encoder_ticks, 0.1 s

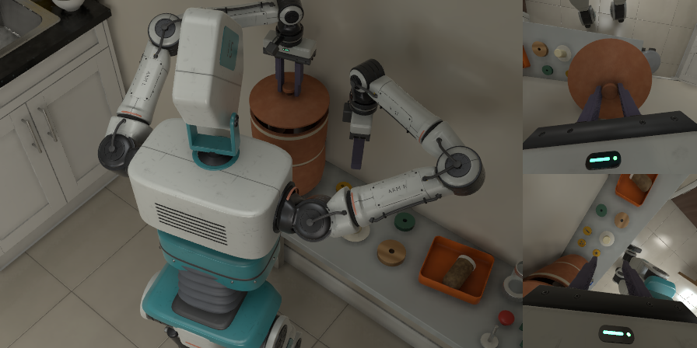R joints 138 58 -112 122 -59 94 137, 341 -244 357, 0 1 -100, -97 -23 -1, 60. L joints 119 5 -102 67 120 -94 60, 489 -1 368, 0 0 -100, 0 100 0, 37. Torso joints 368. Base. Camera -755 -509 1596, 58 28 -76, 40 -92 -3
3622,2710,771,3432,1375,3118,3603,60,3402,2103,885,2806,3417,983,2728,37,368,0,0,2048

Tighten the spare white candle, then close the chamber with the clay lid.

3635,2739,769,3447,1377,3141,3595,60,3391,2108,876,2825,3409,1004,2736,0,368,0,0,2048
